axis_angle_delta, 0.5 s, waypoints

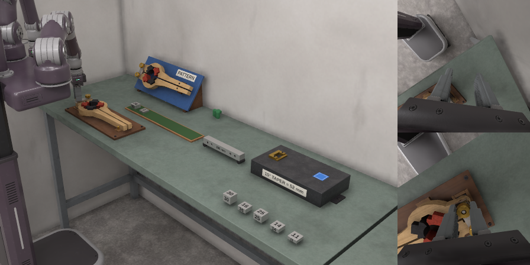R 359 217 69, -1 0 -100, 30 95 0, 26. L 259 383 188, 0 -1 -100, 70 71 -1, 44. Base. Camera -688 -1811 961, 60 66 -44, 74 -67 0

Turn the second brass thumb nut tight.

right position: 0.0 -0.1 0.0; rotation: -0.13 -0.07 -0.99 3.0; gripper: 4.0
left position: 0.0 0.0 0.0; rotation: 1.00 0.02 0.01 0.1
base: 0.0 0.0 0.0
